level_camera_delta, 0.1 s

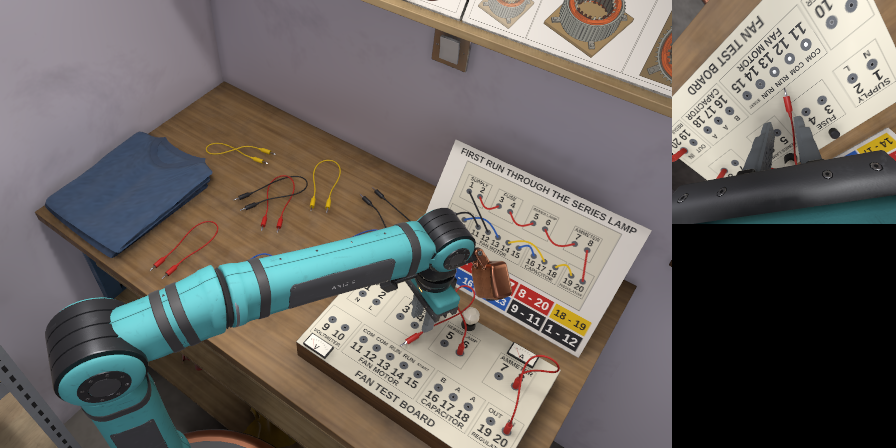R 158 1012 651, -5 100 -3, -46 0 89, 26. Camera 1153, 0 75 66, 100 1 0

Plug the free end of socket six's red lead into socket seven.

R494530505494502513500
